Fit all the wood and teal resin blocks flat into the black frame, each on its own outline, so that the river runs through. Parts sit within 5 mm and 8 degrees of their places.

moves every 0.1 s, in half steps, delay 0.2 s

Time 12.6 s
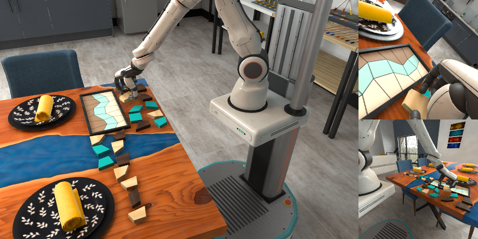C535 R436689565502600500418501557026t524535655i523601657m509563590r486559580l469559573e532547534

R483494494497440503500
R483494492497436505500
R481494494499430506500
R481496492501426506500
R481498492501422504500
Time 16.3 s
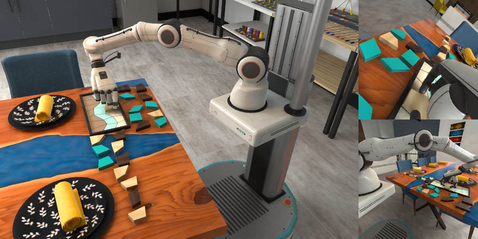C535 R419696557500600501543500410026t524535655i523601657m509564589r486561580l469559572e494603551

hold
Rt500505498i501495498
Rt500501500i500499500
R502494500t500499500i500501502
R502486500t500498500i499502504
R503478495
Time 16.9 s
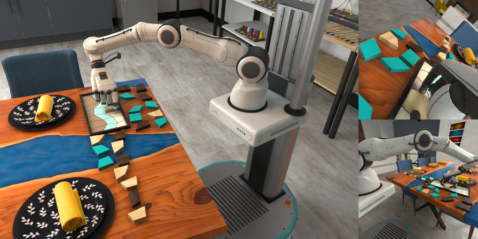C535 R419696557500600501543501410027t523535655i523601658m509564589r486561580l469559572e494602551

R502476482t500497501i500500499m500498505r500498503l500499502
R500478463i501499497m500499508r500495505l501497508
R498484438500498500500t500498500m500500510r500498509l500499506
R497490415m500500509r500499505l500499504
R495494396500496498500m500499507r500500503l501498504
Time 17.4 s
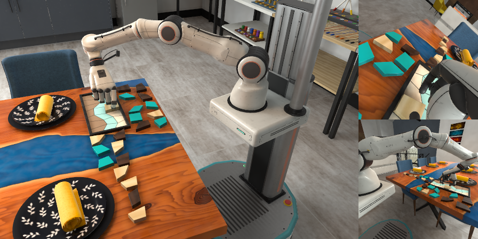C535 R419691549500600501543501410029t524532656i523602658m509563596r486557585l469557578e494596547

R493496388m500499506r500500503l501498504
R494498382500498500500r500500503l501498504
R495498384500498502500r500500503l501500503
R495500384499498504500r500500503
R495502388499498504500r500500503
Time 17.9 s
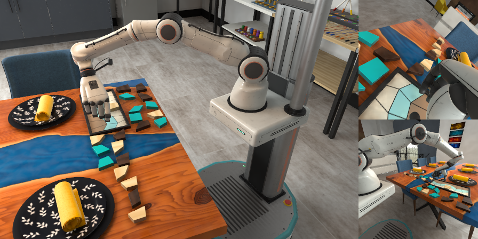C535 R417691519501600502545502411030t523531655i523602658m509562605r486557591l470555583e493591533

R494506398
R496508419500500502500
R498514446
R499514469498498502500
R500508490
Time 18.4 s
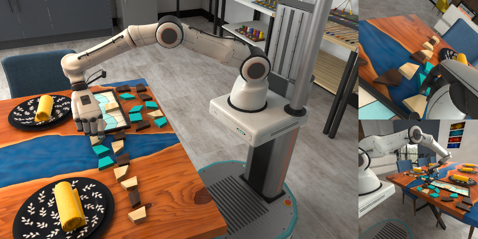C535 R415694494500600503546503411030t523531655i523602658m509562605r486557594l470555584e492592521

hold
hold
hold
R502502500
R503506503500502500500
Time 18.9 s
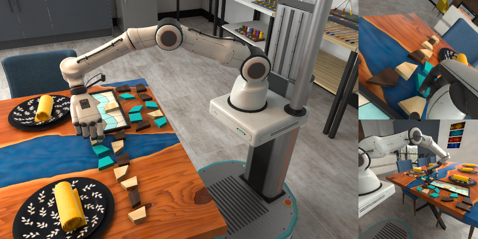C535 R415695494499600502547503412030t523531655i523602658m509562605r486557594l470555584e492593521

R503512503
R502512502
R502508500
hold
hold
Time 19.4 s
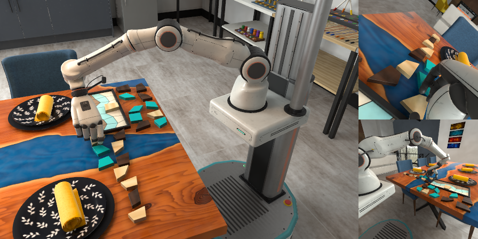C535 R415698494499600502546502411030t523531655i523602658m509562605r486557594l470555584e491594521

hold
Rt500505499i500495499
hold
hold
Rt500501499i500499499
Rt500503499i500496498m500499499r500500499
